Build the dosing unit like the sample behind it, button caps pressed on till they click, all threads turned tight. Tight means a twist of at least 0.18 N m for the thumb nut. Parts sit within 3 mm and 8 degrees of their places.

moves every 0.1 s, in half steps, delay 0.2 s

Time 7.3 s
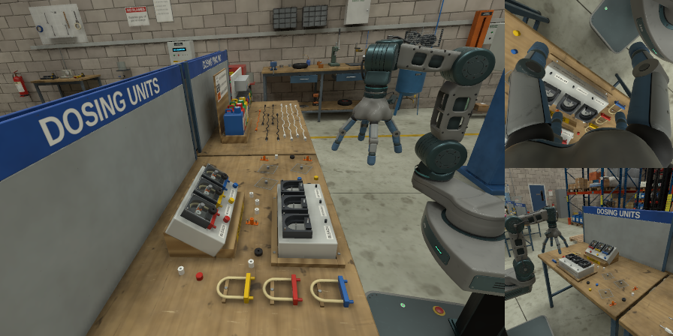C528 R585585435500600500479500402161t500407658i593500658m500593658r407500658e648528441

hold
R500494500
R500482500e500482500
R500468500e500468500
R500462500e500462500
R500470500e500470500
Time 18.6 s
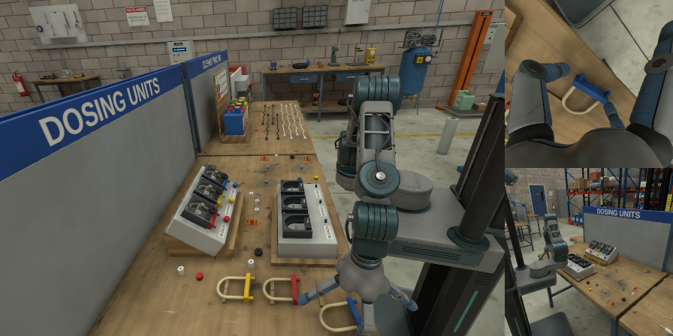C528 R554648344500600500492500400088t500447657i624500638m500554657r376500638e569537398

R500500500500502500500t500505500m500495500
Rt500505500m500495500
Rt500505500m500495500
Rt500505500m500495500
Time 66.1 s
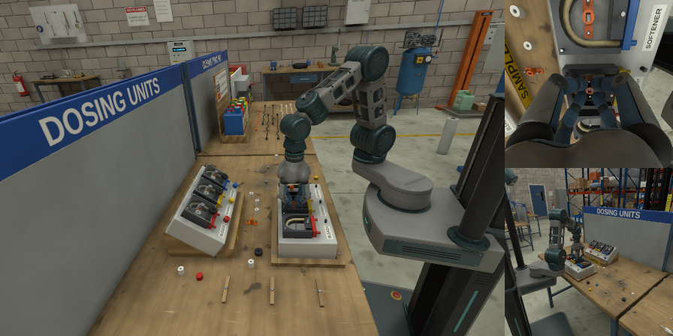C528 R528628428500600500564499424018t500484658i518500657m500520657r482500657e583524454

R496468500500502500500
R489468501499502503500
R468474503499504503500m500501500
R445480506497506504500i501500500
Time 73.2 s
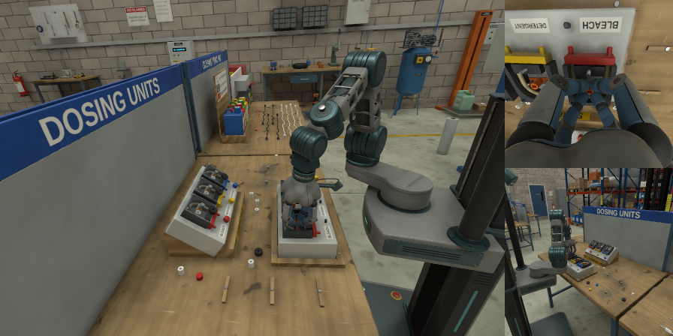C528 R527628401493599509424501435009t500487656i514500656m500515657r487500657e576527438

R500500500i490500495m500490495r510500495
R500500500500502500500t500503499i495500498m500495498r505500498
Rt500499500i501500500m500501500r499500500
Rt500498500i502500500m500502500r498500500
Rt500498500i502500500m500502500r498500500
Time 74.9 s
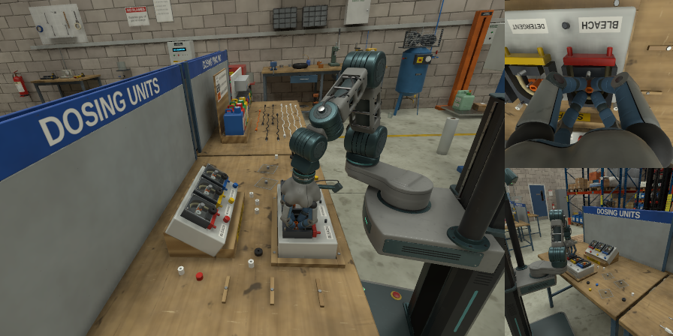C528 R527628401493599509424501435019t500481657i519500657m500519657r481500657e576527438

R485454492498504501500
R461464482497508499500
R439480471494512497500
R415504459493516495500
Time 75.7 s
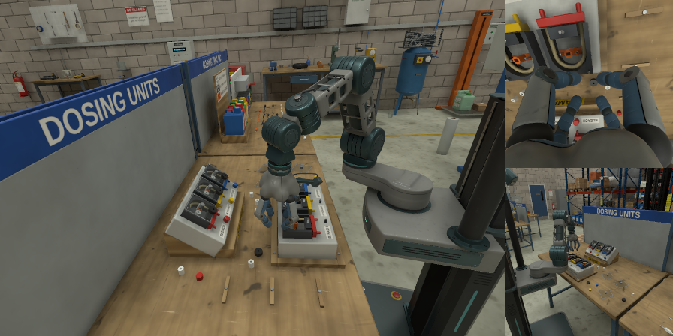C528 R509620392498600505416500445045t500468657i532500657m500532657r468500657e564531432

R446576474495510498500e442554472
R470568486
R489552492499502503500
R499528498
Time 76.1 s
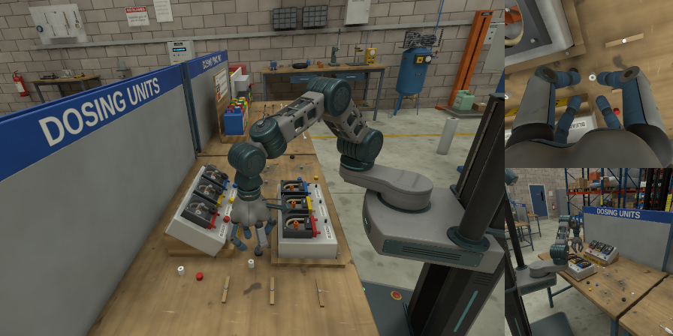C528 R493634384501600501411501455045t500468657i532500657m500532657r468500657e547542423

R501510502
R501502502498500501500
hold
hold
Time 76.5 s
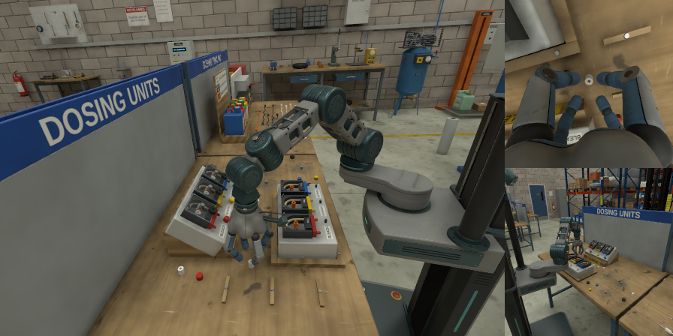C528 R491641383500600500410500456045t500468657i532500657m500532657r468500657e545545421

R502514499t500502500i498500500m500497500r503500500
R502528499t500504500i496500500m500496500r504500500
R502534499r504500500
R502530499t500504500i496500500m500496500r504500500
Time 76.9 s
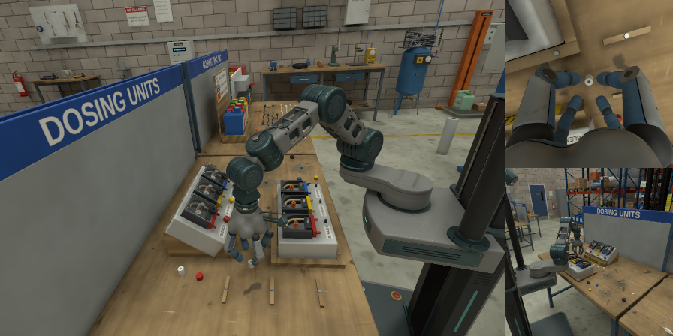C528 R491642383500600500410500456044t500468657i531500657m500532657r469500657e545545421

R500522500t500504500i496500500m500496500r504500500
R500512500m500496500r504500500
Rt500504500i496500500m500496500r504500500
R500502500t500504500m500496500r504500500
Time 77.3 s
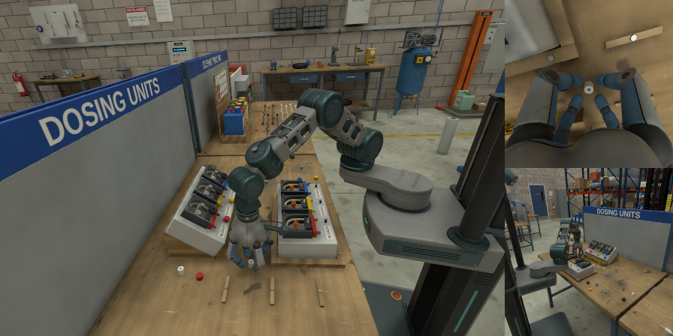C528 R492648383500600500410500456035t500474657i527500657m500527657r473500657e543548420

Ri496500500m500496500r504500500
Rt500504500i496500500m500496500r504500500
Rt500504500m500496500r504500500
Rt500504500i496500500m500496500r504500500
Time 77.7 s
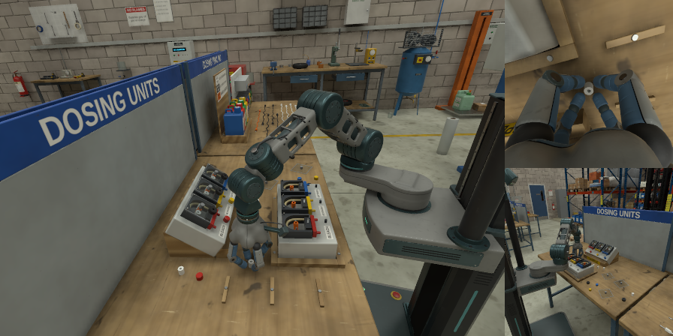C528 R492649383500600500410500456025t500478657i523500657m500522657r478500657e543548419

Rt500504500i496500500m500496500r505500500
Rt500504500m500496500r505500500
Rt500504500i496500500m500496500r505500500
R500500500502500499500t500500501i496500500m500498500r502500500
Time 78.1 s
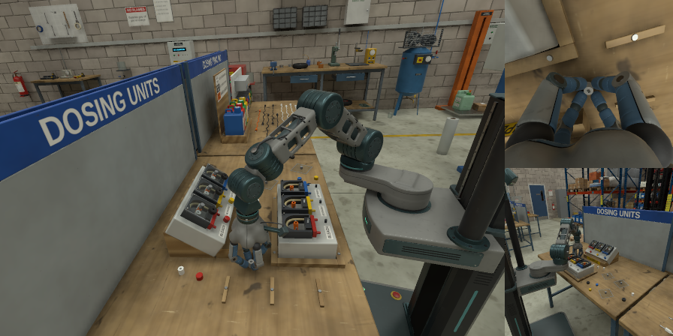C528 R492649383500600500410500456016t500483657i519500657m500518657r483500657e543548419

Rt500501500i499500500r502500499
Rt500504498i495500498m500494497r506500497
Rt500507496i491500495m500489494r511500494
R500500500500498500500t500506497i493500496m500491496r509500496
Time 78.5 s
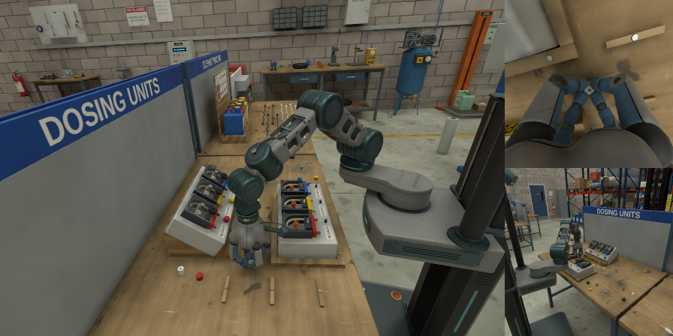C528 R492649383500600500410500456014t500484658i517500658m500517658r485500658e543548419

R500500500i493500496m500492496
Rt500504498r508500496
hold
R500498500
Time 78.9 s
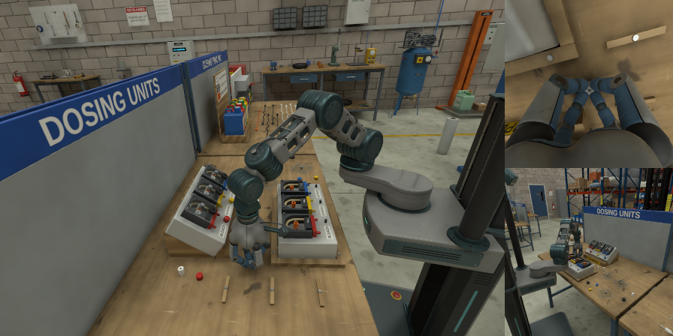C528 R492649383500600500410500455011t500485657i516500657m500516657r486500657e543548419

R500484500
R503466501
R517444507
R535426515500498500500
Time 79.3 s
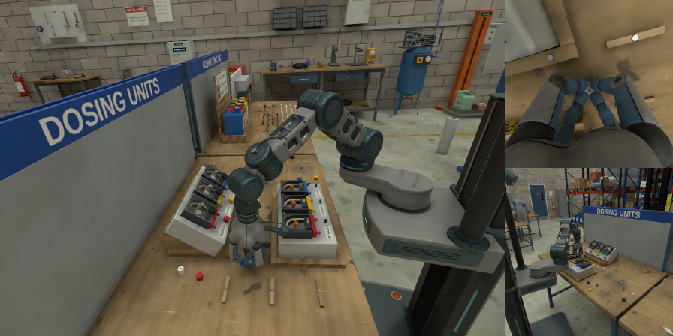C528 R492648383500600501410500455011t500485657i516500657m500516657r486500657e543548419

R556412525500496500500
R575404531499494498500t500506497i491500496m500491495r510500495
R587406536501494497500i490500495m500489494r511500494
R593416539501494497500t500507497r512500494
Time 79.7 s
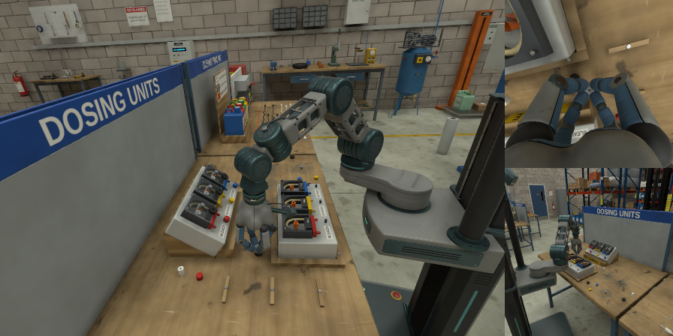C528 R498633386500600500411500454011t500485657i516500657m500516657r486500657e552539425

R587438536502494499500
R578464532502494499500
R558498524501496497500t500507496
R541526517501496497500
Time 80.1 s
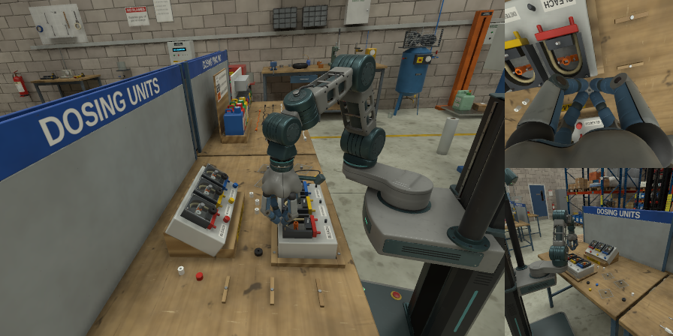C528 R517616393499600500413499450011t500485657i516500657m500515657r486500657e570528437

R523542508
R511544503
R503530501
R500512500
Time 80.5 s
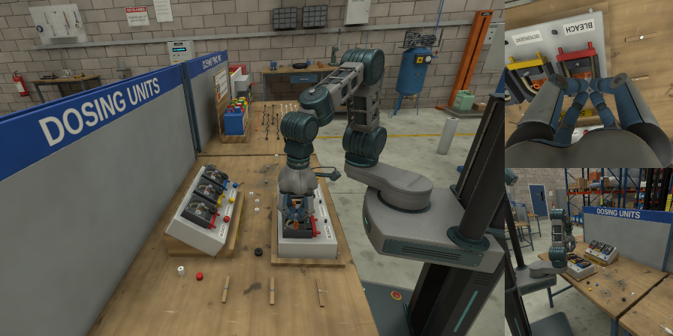C528 R526619397500600501415500448011t500486657i516500657m500515657r486500657e576526441

hold
hold
R500500500
R500502500
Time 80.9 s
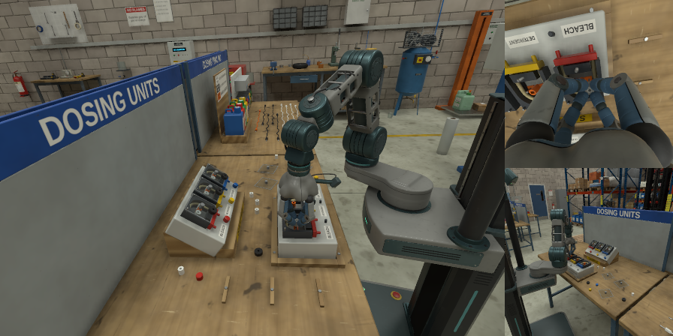C528 R527623397500600501415501448011t500486657i516500657m500515657r486500657e575526440

R500506500
R500510500
R500512500
R500512500e502510499
R500508500e503508501
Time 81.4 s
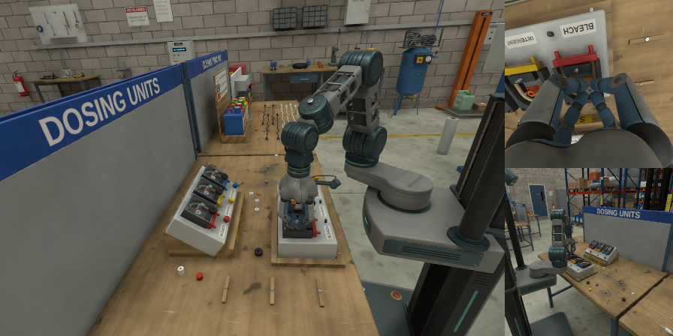C528 R527624397500600501415501448011t500486657i516500657m500515657r486500657e574526440

hold
hold
hold
hold
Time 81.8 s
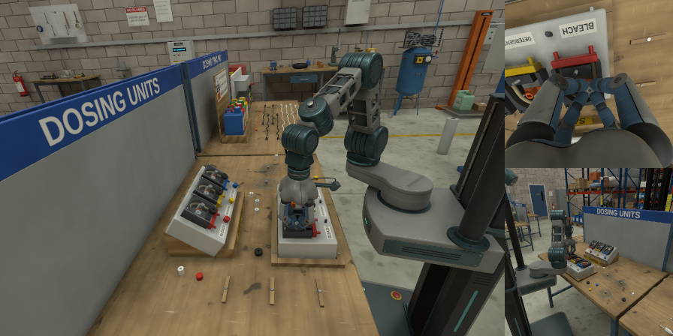C528 R527626397500600501415501448011t500486657i516500657m500515657r486500657e574528440

R500498500500502500500t500503498i495500497m500495497r506500497
Rt500501500i501500500m500501500r501500500
R500498500t500498500i502500500m500502500r498500500
R500498500500498500500t500496500i504500500m500503500r496500500
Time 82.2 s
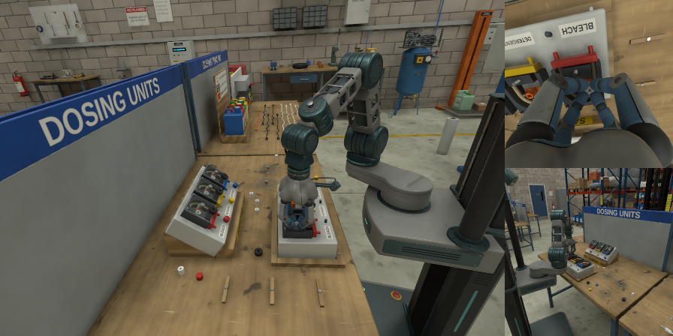C528 R527626397500600501414501449012t500485656i516500657m500516657r486500657e574528440

hold
Ri502500500
Rm500501500r497500500
Rt500499500m500501500
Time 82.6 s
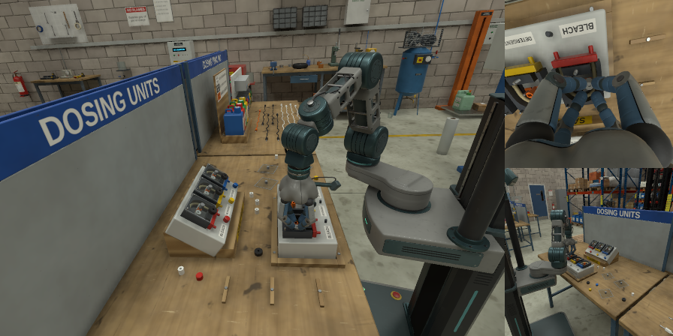C528 R527625397500600501415501448018t500482657i520500657m500519657r482500657e574528440

R500498500t500493501i506500501m500507501r492500500
R500484500t500487501i512500501m500513501r487500500
R499466503498502501500r489500500
R496456509500508500500
R487456523500518500500
